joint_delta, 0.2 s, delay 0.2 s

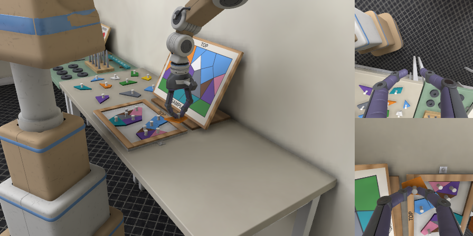R joints 80 48 -119 111 -58 -19 2, 287 -324 72, -1 -1 -100, -84 54 0, 6, tips 0 -10 146, 0 13 146. L joints 104 70 -125 123 -70 -7 35, 270 410 171, 0 0 -100, 26 97 0, 25, tips 0 21 146, 0 -21 146. Torso joints 643. Base. Camera -551 -731 528, 80 39 -45, 45 -89 2

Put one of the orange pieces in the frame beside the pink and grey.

R514398492492491504417494t500503499i500496498 L504502501502496503501500i500500500 T498 B500500500
